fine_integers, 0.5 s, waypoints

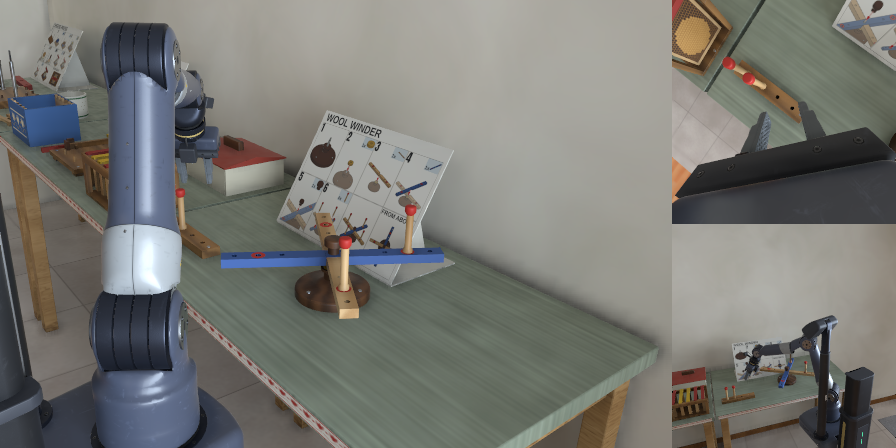R 460 393 176, 31 28 -91, 67 -74 0, 42. Base. Camera -358 -704 625, 70 60 -38, 66 -75 3
45957,39292,17564,-27328,-10498,-5954,4236,0,0,0

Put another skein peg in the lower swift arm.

47667,48409,13057,-26556,-11789,-5938,4236,4,8,-4
